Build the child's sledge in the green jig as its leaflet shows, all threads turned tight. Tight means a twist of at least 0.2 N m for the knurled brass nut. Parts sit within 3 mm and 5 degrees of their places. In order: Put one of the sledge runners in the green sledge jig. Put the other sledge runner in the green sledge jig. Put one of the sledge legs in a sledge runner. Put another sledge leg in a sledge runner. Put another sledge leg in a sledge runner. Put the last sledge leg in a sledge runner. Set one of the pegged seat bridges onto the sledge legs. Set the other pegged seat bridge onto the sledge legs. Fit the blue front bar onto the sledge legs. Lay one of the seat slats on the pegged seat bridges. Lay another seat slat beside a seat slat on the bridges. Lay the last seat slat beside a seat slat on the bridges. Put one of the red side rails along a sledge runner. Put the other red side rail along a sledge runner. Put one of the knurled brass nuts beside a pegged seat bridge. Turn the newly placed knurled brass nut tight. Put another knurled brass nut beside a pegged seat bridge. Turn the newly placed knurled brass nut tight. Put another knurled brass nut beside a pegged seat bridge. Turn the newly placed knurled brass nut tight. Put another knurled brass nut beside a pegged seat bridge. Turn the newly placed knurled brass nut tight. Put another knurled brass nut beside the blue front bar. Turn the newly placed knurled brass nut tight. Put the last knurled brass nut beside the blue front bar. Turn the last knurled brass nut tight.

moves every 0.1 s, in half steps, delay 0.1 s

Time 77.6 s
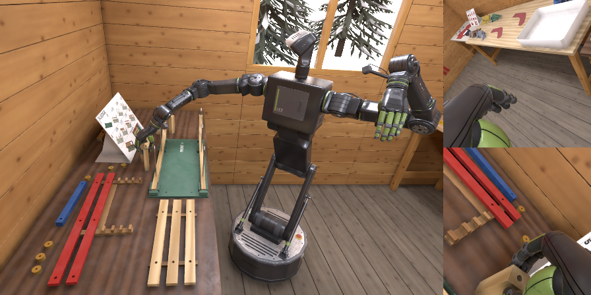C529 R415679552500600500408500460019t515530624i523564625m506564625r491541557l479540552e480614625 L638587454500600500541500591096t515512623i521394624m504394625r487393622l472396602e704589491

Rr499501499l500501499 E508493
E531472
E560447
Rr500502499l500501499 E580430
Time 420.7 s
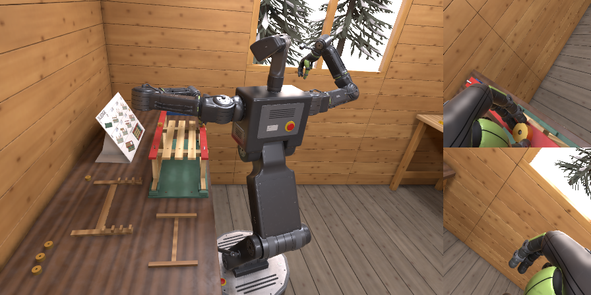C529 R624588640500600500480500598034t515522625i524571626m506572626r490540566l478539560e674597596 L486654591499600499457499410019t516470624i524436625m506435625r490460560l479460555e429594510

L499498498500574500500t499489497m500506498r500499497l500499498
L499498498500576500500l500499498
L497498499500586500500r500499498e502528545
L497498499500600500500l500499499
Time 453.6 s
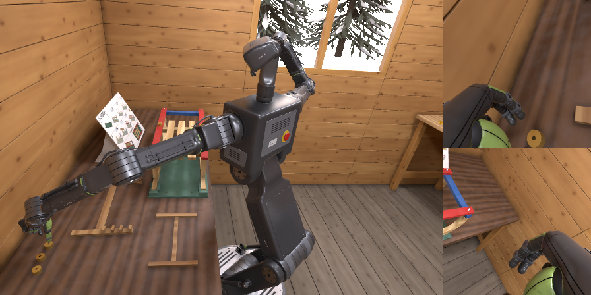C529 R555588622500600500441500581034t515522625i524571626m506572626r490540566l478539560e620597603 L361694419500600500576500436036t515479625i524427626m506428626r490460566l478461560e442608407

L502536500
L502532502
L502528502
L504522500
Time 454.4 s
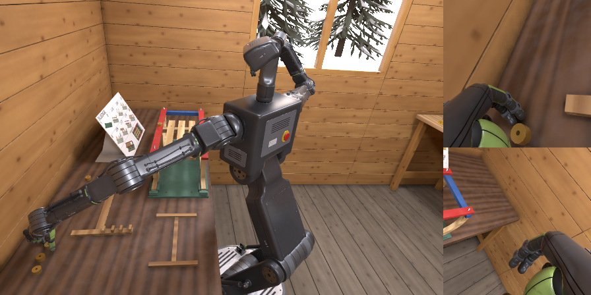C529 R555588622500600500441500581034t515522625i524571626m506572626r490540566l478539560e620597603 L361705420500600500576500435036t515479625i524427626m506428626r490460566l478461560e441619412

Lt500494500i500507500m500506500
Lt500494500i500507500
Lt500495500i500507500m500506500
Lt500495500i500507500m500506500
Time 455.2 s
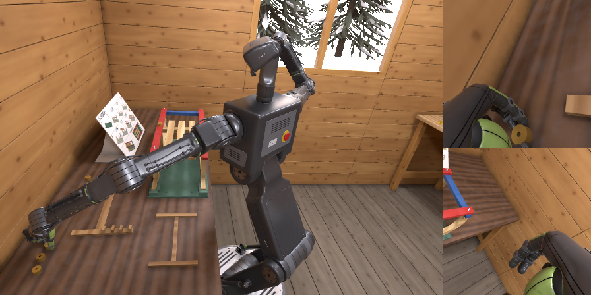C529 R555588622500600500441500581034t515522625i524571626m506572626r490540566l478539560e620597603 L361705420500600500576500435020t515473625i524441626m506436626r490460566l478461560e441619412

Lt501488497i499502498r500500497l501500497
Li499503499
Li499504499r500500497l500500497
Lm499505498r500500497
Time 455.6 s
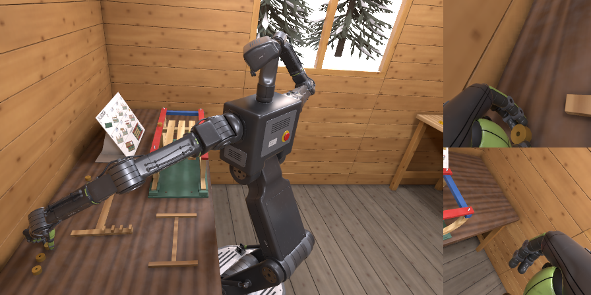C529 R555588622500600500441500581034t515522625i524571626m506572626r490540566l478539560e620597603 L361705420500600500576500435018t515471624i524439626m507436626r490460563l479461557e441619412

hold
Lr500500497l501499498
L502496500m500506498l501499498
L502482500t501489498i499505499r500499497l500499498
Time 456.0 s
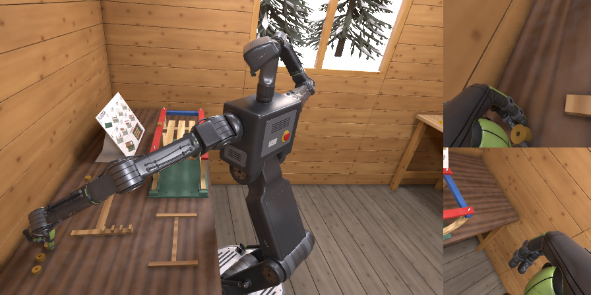C529 R555588622500600500441500581034t515522625i524571626m506572626r490540566l478539560e620597603 L361705420500600500576500435018t515471624i524439626m506436626r490460560l479460554e441619412

L502462500i499505498l500500498
L502436500r499499498l500500498e516460465
L502414500t501489497m500506497l500499498
L502396500r499499499
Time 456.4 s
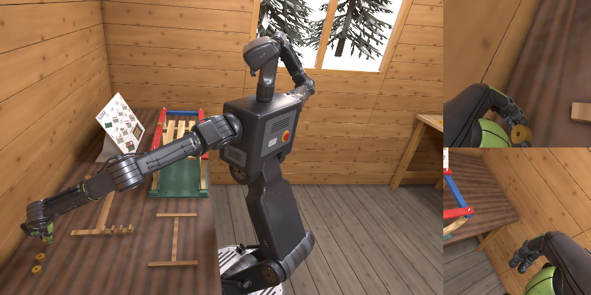C529 R555588622500600500441500581034t515522625i524571626m506572626r490540566l478539560e620597603 L361695420500600500576500435018t515471625i524440625m506437626r490459557l479460552e443613408

L502388502t501487496i499506498m500507497
L502384502r500499499
L502386500r500498499
L504386504
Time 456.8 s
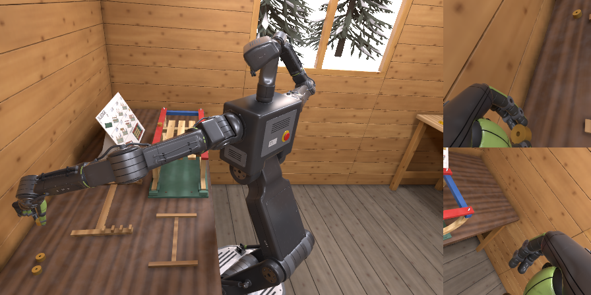C529 R555588622500600500441500581034t515522625i524571626m506572626r490540566l478539560e620597603 L361672420500600500576500435018t515471624i524440625m507437625r490458556l478459551e447601400

L509388509500502500500
L517390521500504500500
L528398534502506500500
L542414553502508500500
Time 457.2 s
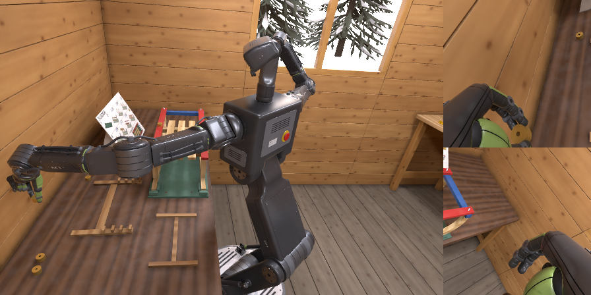C529 R555588622500600500441500581034t515522625i524571626m506572626r490540566l478539560e620597603 L363649423500600500575500434018t515471624i524440625m507437625r490457556l478459551e453592396

L551430571500510500500
L558452582500510500500
L562470588500512500500
L566486592502512500500
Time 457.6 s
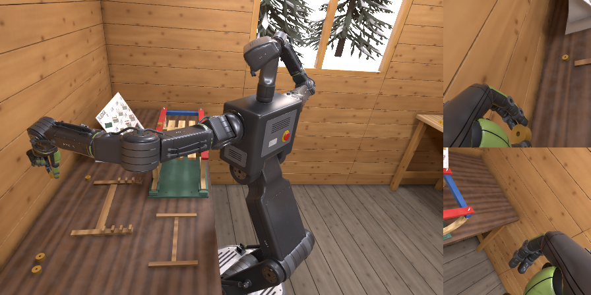C529 R555588622500600500441500581034t515522625i524571626m506572626r490540566l478539560e620597603 L374637438500600500570500429018t515471624i524440625m507437625r490457556l478459551e458585392

L566494592502512500500
L564496590500512498500
L566498592500514498500
L566498592502514500500
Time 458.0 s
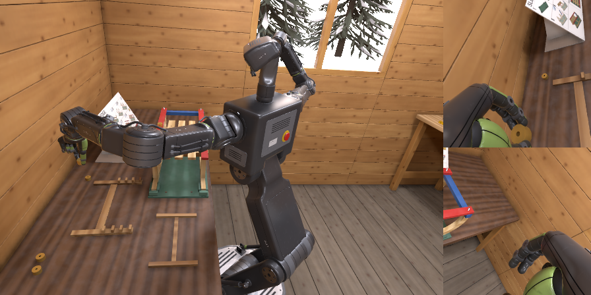C529 R555588622500600500441500581034t515522625i524571626m506572626r490540566l478539560e620597603 L388635458500600499563499422018t515471624i524440625m507437625r490457556l478459551e461581392

L564498592502512500500
L564498592502512500500
L566498590502512500500
L566498590500512500500
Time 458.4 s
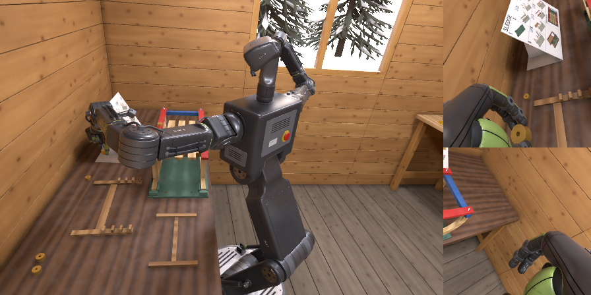C529 R555588622500600500441500581034t515522625i524571626m506572626r490540566l478539560e620597603 L402636477500600500556500417018t515471624i524440625m507437625r490457556l478459551e457583394

L564498590500512500500
L564498590502512500500
L564498590502512498500
L564500590500512498500e440608586
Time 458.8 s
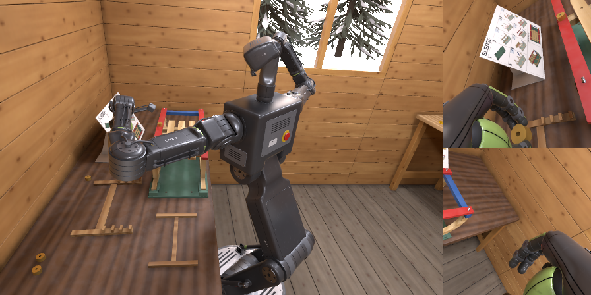C529 R555588622500600500441500581034t515522625i524571626m506572626r490540566l478539560e620597603 L415636497500600500548500412018t515471624i524440625m507437625r490457556l478459551e447598401

L564502592500512500500
L564504588500512500500
L562510580500512500500
L551526565500510500500
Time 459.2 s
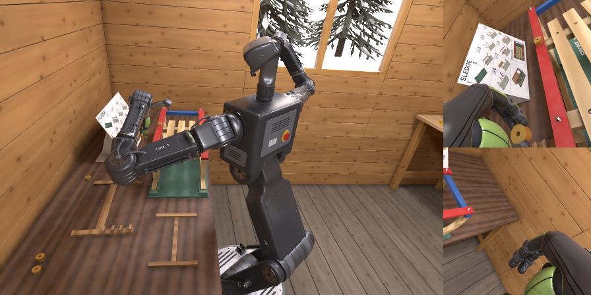C529 R555588622500600500441500581034t515522625i524571626m506572626r490540566l478539560e620597603 L429637516500600500540500408018t515471624i524440625m507437625r490457556l478459551e435617421

L535542546500508500500
L520546523t500488497i499505499
L508538505
L502524498
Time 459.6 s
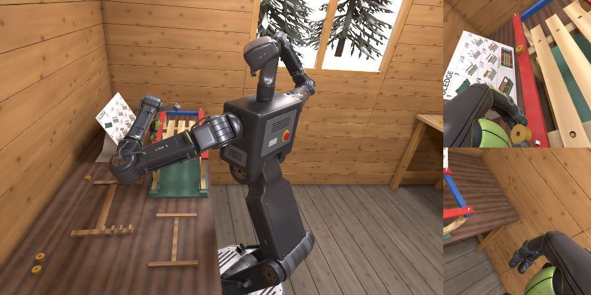C529 R556588622500600500441500581034t515522625i524571626m506572626r490540566l478539560e620597603 L435645525500600500536499407018t515471624i524439626m507437625r490457556l478459551e433625432

L500508496
hold
hold
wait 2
L500498496
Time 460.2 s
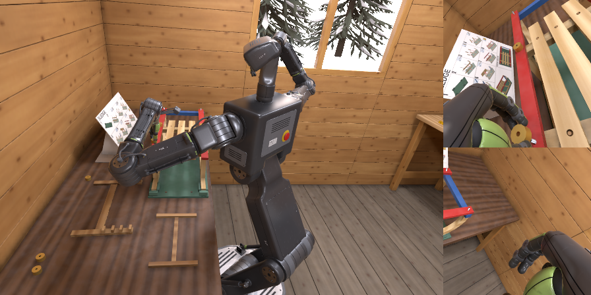C529 R556588622500600500441500581034t515522625i524571626m506572626r490540566l478539560e620597603 L435647525500600500536500407018t515471624i524440626m507437625r490457556l478459551e434626431

hold
L500498496
hold
hold
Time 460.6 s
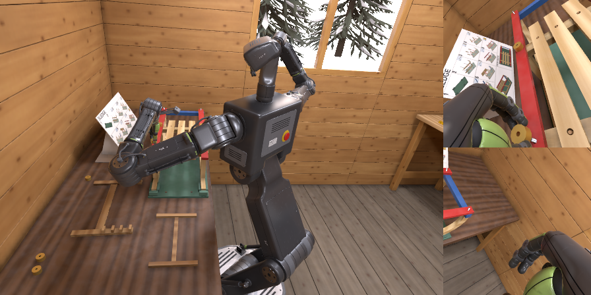C529 R556588622500600500441500581034t515522625i524571626m506572626r490540566l478539560e620597603 L435647524500600500536500407018t515471624i524440626m507437625r490457556l478459551e434626431

L502504496500500502500
L504510496
L504514496500500502500
L504512496
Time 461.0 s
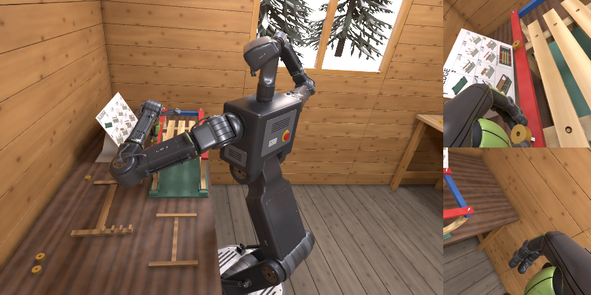C529 R556588622500600500441500581034t515522625i524571626m506572626r490540566l478539560e620597603 L435649524499600500536500407018t515471624i524440626m507437625r490457556l478459551e435626430

hold
L502502498
L502504498
L502508498
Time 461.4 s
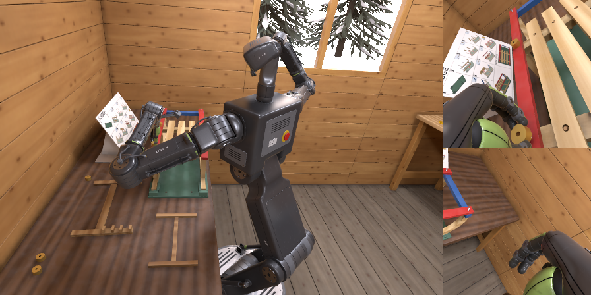C529 R556588622500600500441500581034t515522625i524571626m506572626r490540566l478539560e620597603 L435651524499600500536500407018t515471624i524440626m507437625r490457556l478459551e435627429

L500508498
L500508498
L500506498
hold
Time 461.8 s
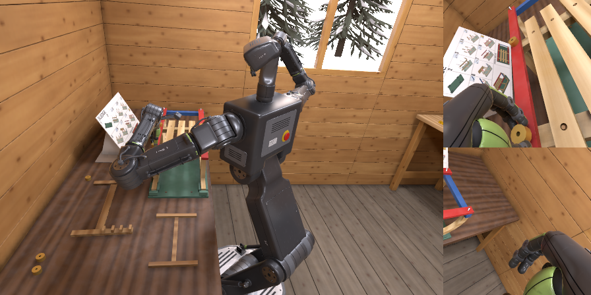C529 R556588622500600500441500581034t515522625i524571626m506572626r490540566l478539560e620597603 L436653524499600500536500407018t515471624i524440626m507437625r490457556l478459551e436628429

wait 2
L502500498t500486496m499508496
L502504498502506502500m499508497
L502502498500542502500
L502498496498580500500e495476488
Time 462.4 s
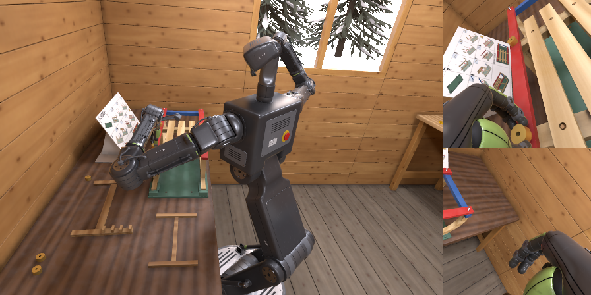C529 R556588622500600500441500581034t515522625i524571626m506572626r490540566l478539560e620597603 L436654524499600500534501406018t515471624i524440626m506437625r490457556l478459551e436628428

L500498496500598500500
L500498498500602500500
L502498498500604500500
L502498498500610500500
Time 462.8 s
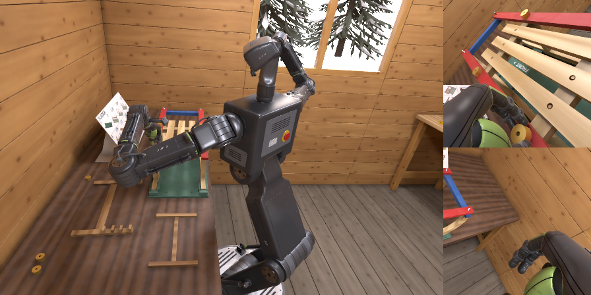C529 R556588622500600500441500581034t515522625i524571626m506572626r490540566l478539560e620597603 L436654524498600500471500404017t516471624i524439626m506437625r490457556l478459551e434625429

L502498498500614500500
L502500498500614500500e483498599
L504500500500614500500e483478597
L504498500498614500500e482454591
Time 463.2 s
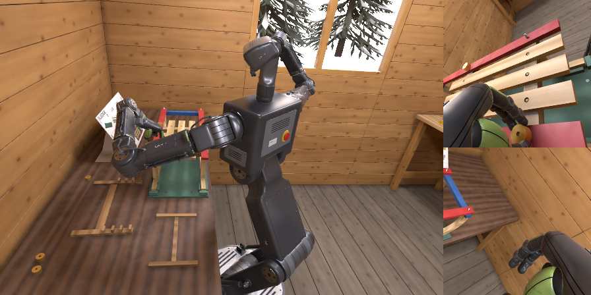C529 R555588622500600500441500581034t515522625i524571626m506572626r490540566l478539560e620597603 L435654523499600502410500456017t516471624i524440626m506437625r490457556l478459551e431627447

L504498500498614500500e484434585
L504498500498614500500t497486496e488420581
L506498502498612502500e495410569
L506498502500608502500e500408562
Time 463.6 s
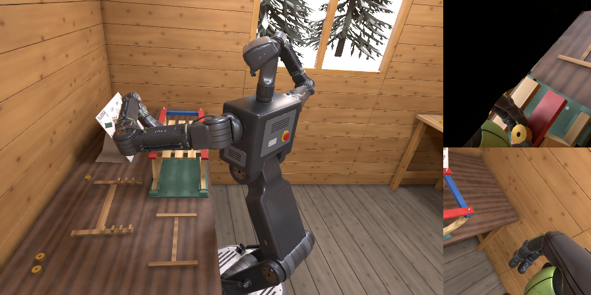C529 R555588622500600500441500581034t515522625i524571626m506572626r490540566l478539560e620597603 L435654523501600501407501536017t517472625i524440626m506438625r490457556l478459551e427614464

Re498500500 L506498502500606500500t498492498i500503499m500503499e508412558
L506498502498608500500t500499500i500501500m500501500e514422551
Re496500502 L506498502498592502500t500502500i500498500m500498500e513446539
L506498500498552502500t499504500i499496500m500496500
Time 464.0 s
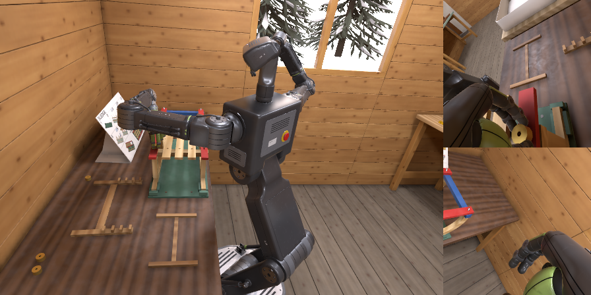C529 R555588622500600500441499581034t515522625i524571626m506572626r490540566l478539560e620598603 L435654523502600501459500591018t518472625i525439626m506438625r490457556l478459551e428596475

Lt497506499i500491499m500493500r500501502l500501501
Li499492499r500502503l500501503
Lt498501500r500502507l501503504
Li499499500r500500505l501501505
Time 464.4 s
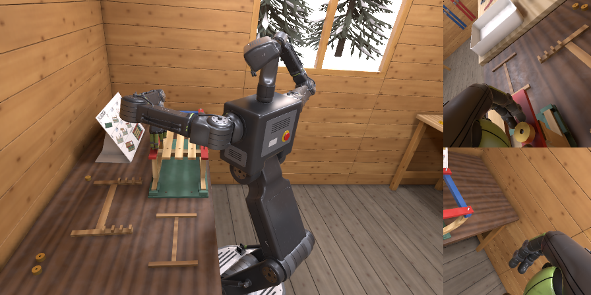C529 R556588622500600500441500581034t515522625i524571626m506572626r490540566l478539560e620597603 L435654523501600499481501598031t517478624i524431625m506432625r490458558l478459552e429593477

L500498498500494500500r500501503
L498496498500456500500r500500502l500500503e500494494
L494494496502410500500r500500502
L494492494502386500500r500500502l500500502e489504455
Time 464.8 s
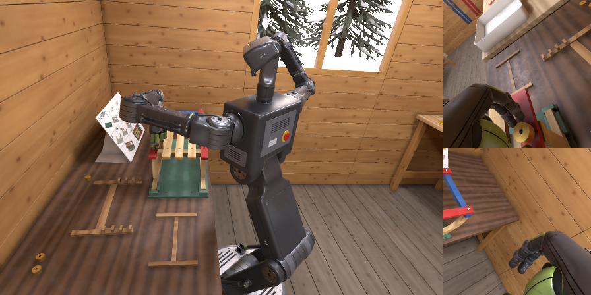C529 R556588622500600500441500581034t515522625i524571626m506572626r490540566l478539560e620597603 L435654523501600499469501595032t515477625i523430625m506431625r490459563l479461557e429592477

L497496492502380498500r500500502e486508439
L500498494500380498500l500500501e487508427
L502498496500380498500r500501501
L504498496502380500500e495504398
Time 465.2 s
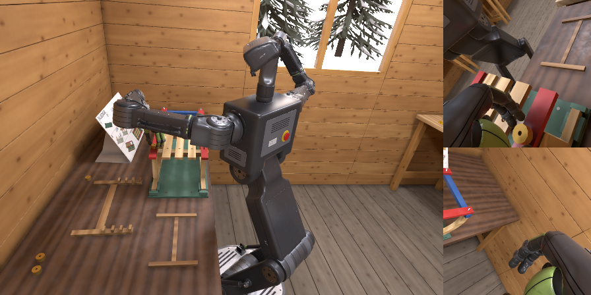C529 R555588622500600500441500581034t515522625i524571626m506572626r490540566l478539560e620597603 L434653523500600500407500538032t515477625i523430625m506431625r490459565l478461559e426594465

L502498496502380500500
L502498496502382500500e511496391
L502496498502382500500
L504496498504392500500
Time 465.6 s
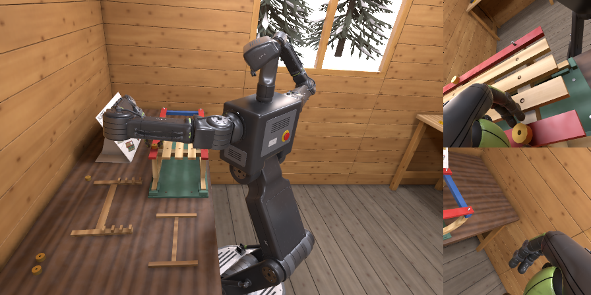C529 R556588622500600500441500581034t515522625i524571626m506572626r490540566l478539560e620597603 L435653523499600500412499453032t515477625i523430625m506431625r490460566l478461559e427594443

L504498500504406500500e521488428
L504498500502416500500
L504496500502424500500
L504496500502428500500
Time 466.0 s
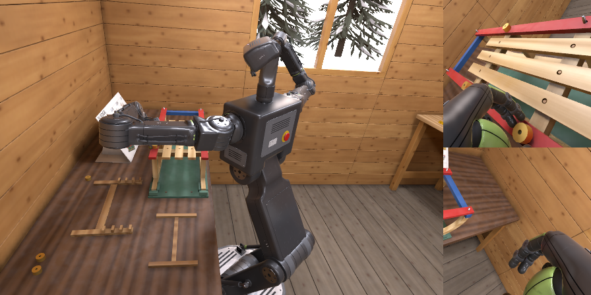C529 R556588622500600500441500581034t515522625i524571626m506572626r490540566l478539560e620597603 L435653523499600500466499406032t515477625i523430625m506431625r490460566l478461559e431591428

L504498498502430498500
L504500500500430498500e498510500
Re500498498 L502500500500426500500e493522509
L498498500502422500500
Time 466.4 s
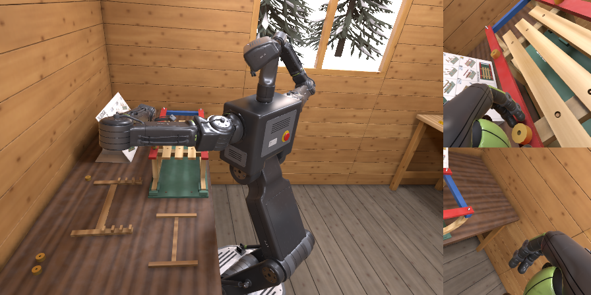C529 R556588622500600500441500581034t515522625i524571626m506572626r490540566l478539560e620597603 L436653523500600499517499401032t515477625i523430625m506431625r490460566l478461559e432591425

L500498500502416500500
L502494502502406500500
L502498502500396500500e475486598
L500498502500388498500
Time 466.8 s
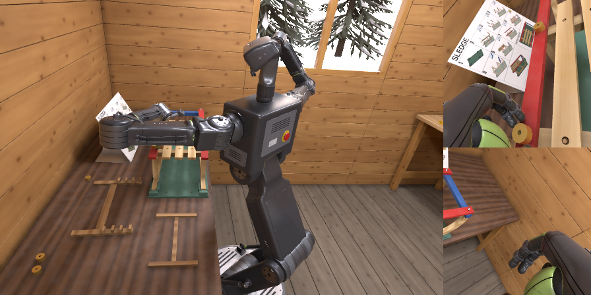C529 R555588622500600500441500581034t515522625i524571626m506572626r490540566l478539560e620597603 L435653523500600500571500430032t515477625i523430625m506431625r490460566l478461559e429593433

L500498500500382498500e489488629
L502500498498378498500e499480628
L502500498498380500500t500494500i500505500m500505500e515448623
L500498498498380500500e528428610
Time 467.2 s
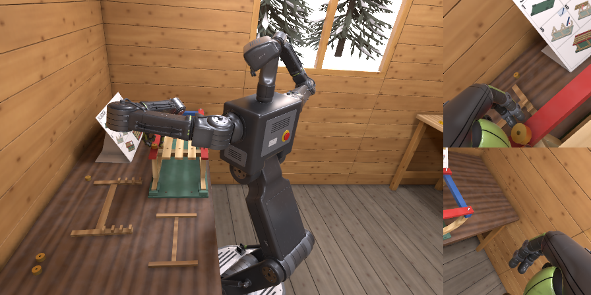C529 R555588622500600500441500581034t515522625i524571626m506572626r490540566l478539560e620597603 L435653524501600501600499507032t515477625i523430625m506431625r490460566l478461559e426590458

L500496496498394500500i500505500e532434586
L502496496498438498500t499495500i500505500m500499500
L502496496498478498500t500499500i500501500m500502499
Lt500496499i500503499m500505498r500500499
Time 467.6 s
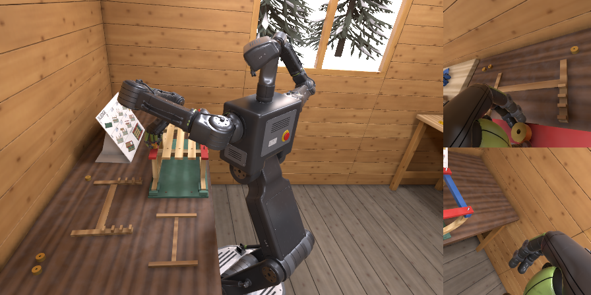C529 R556588622500600500441500581034t515522625i524571626m506572626r490540566l478539560e620597603 L435653524499600500572500569023t515471625i524434626m506432626r490460566l478461559e431579475

Lt501492497i499505498m500507498r500500497l501499498
L502498498500514498500t501488496i499506498m500507498
L500496498500556500500r500500497l501499497e498484474
L500496496500596500500i499507498m500507498r500500497
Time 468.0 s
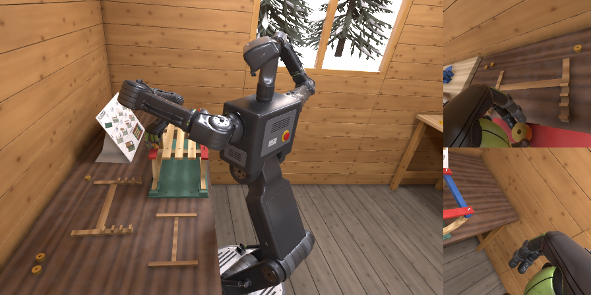C529 R556588622500600500441500581034t515522625i524571626m506572626r490540566l478539560e620597603 L435653524500600500573500568019t516468624i524435625m506434625r490460564l479460558e431579475

L500496496500614502500t500491497m500506498l500500498e491486420
L500496498502616502500t500490497r500500497l500500498
L500496498500614500500t500489497l500500498e494502390
L500496498500614500500i499505499r500499497l500499498
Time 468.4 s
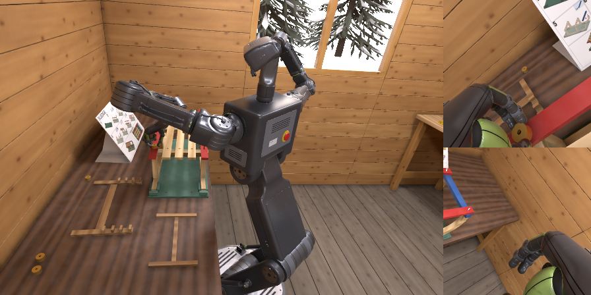C529 R556588622499600500441500581034t515522625i524571626m506572626r490540566l478539560e620597603 L435654524500600500600500498019t516469624i524436625m506435625r490460561l479460555e429576459

L502496498500610502500t500488497l500499498
L502496498502606502500e515524395
L502496498502592502500r500499498l500499498
L502496498500578500500
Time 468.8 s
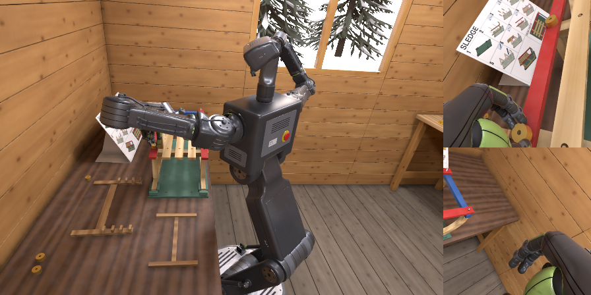C529 R555588622500600500441500581034t515522625i524571626m506572626r490540566l478539560e620597603 L435654523500600499567499426019t515469624i524436625m506435625r490459558l478459552e431580435

L502496498500572500500
L502496498500568500500t500490497r499499499
L500496498502564502500t500488496r499498499e501516488
L500496500502564502500t500490497i499504499e495534490
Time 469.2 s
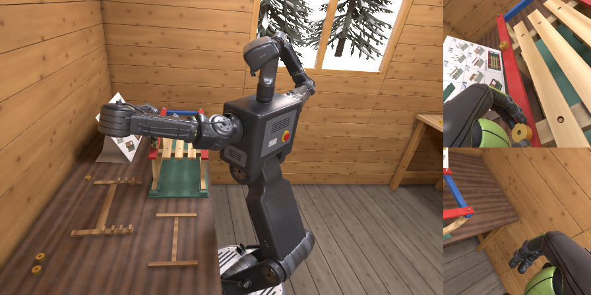C529 R555588622500600500441500581034t515522625i524571626m506572626r490540566l478539560e620597603 L435654523501600499519499402018t515469624i524436625m506435625r490458556l478458551e433582427

L502496498500566502500t500490497m501504499
L502496498500570500500t499489497
L502498498500574500500t499488496i499505498m500505498
L502498498500580500500t499489497
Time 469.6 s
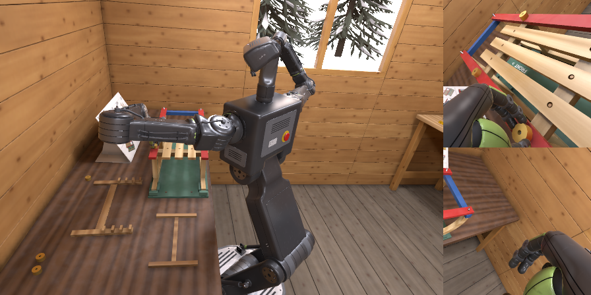C529 R555588622500600500441500581034t515522625i524571626m506572626r490540566l478539560e620597603 L435654523500600500471499404019t516469624i524436625m506435626r490457556l478458551e431587428

L502498498500594500500t499488497m500506498
L502498498498608500500
L502498498498616500500e483504601
L504498498500618500500i499505499
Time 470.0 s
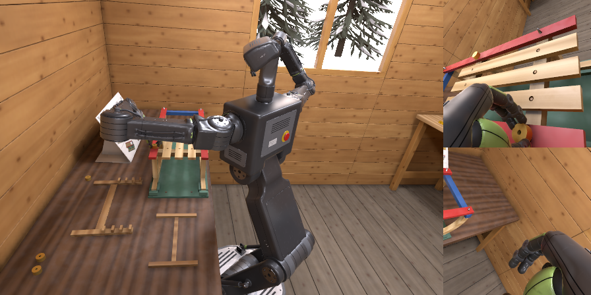C529 R555588622500600500441500581034t515522625i524571626m506572626r490540566l478539560e620597603 L435654523500600500418500443019t515469624i524436625m506435626r490457556l478458551e427591440

L504498498500618502500e497496606
L504498498498618502500
L502498498496618502500
L502498498496618502500t500491497i499503499m500504498e514494585
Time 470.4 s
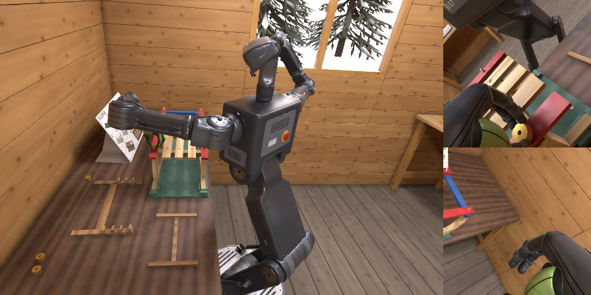C529 R555588622500600500441500581034t515522625i524571626m506572626r490540566l478539560e620597603 L434653523500600502403500525019t515470624i524437625m506435626r490457556l478458551e426591461

L504498498498618504500t500497499i500501500m500501500
L502498498498610504500t500501500i500499500m500499500e514488551
L502498498498570502500t499503500i500497500m500496500
Lt498505500i500495500m500494500
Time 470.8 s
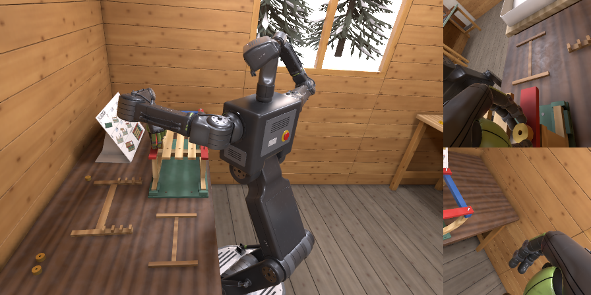C529 R556588622500600500441500581034t515522625i524571626m506572626r490540566l478539560e620597603 L434653523501600501453499588020t517471624i524436625m506435626r490457556l478458551e429590475

L498498494498506502500t498506500i500495500m500496500r500502504l501502503
Lt499504500i500497500l500501503
Lt500501500r500502507l501502505
Lr500500504l500501503
